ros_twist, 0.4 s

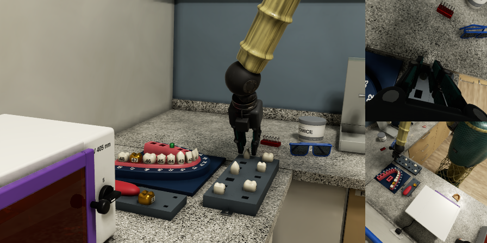R 728 -341 66, 19 -47 -86, -93 -37 0, 25. Base. Camera 117 578 380, 67 -71 -23, -72 -69 2

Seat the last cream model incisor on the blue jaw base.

twist: {linear: {x: -0.001, y: -0.001, z: -0.020}, angular: {x: 0.00, y: 0.00, z: 0.00}}
gripper: {position: 0.025}
cmd_vel: {linear: {x: 0.000, y: 0.000}, angular: {z: 0.000}}
